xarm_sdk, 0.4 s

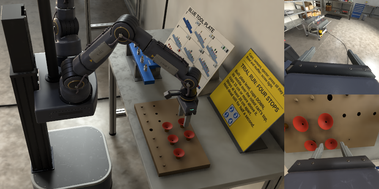R 487 -455 48, 0 0 -100, 0 100 0, 56. L -169 475 297, -86 -32 -41, -35 94 0, 110. Base. Camera -10 -1421 1102, 23 72 -66, 97 -25 6
right.set_servo_cartesian([486.8, -455.0, 47.8, -180.0, 0.1, 179.7])
right.set_gripper_position(431)
left.set_servo_cartesian([-168.9, 474.8, 296.8, 180.0, -65.9, -159.7])
left.set_gripper_position(850)
base.move(0.0, 0.0, 0.0)

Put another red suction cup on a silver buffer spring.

right.set_servo_cartesian([486.1, -455.2, 24.5, -180.0, 0.1, 179.7])
left.set_servo_cartesian([-168.6, 474.6, 296.9, 180.1, -65.9, -159.8])
